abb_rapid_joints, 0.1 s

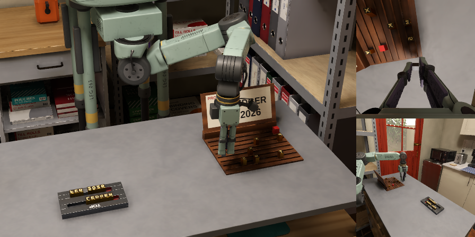R joints -70 112 82 100 67 93 -110, 694 130 87, 0 0 -100, 98 -22 0, 16. Torso joints 598. Base. Camera 1943 -467 998, -81 29 -51, 34 94 0
MoveAbsJ [-69.5,112.3,82.0,100.1,66.5,93.2,-110.3], vmax, fine, tool0;
g_MoveTo 16.3;
Set_torso [597.7];
Set_base [0.0,0.0,0.0];

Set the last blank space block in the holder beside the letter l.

MoveAbsJ [-64.4,112.4,80.0,100.7,66.3,95.0,-100.2], vmax, fine, tool0;
g_MoveTo 12.4;
